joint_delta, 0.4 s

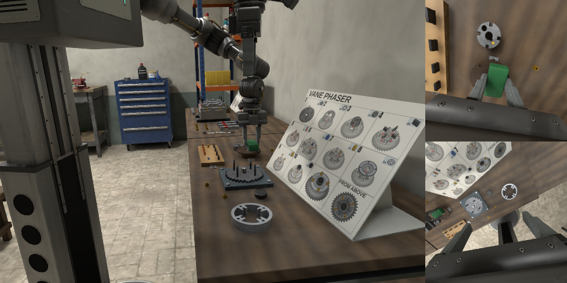R joints 124 -11 -133 103 -36 23 -158, 457 10 339, 0 0 -100, 0 -100 0, 110. L joints 56 51 -90 89 -62 -20 50, 443 395 56, 0 0 -100, 96 29 0, 38. Torso joints 888. Base. Camera 494 -627 352, -19 94 -27, 98 19 -3

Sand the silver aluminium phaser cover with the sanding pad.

R499500499498500501498500 L481491499554488460555490 B500500501
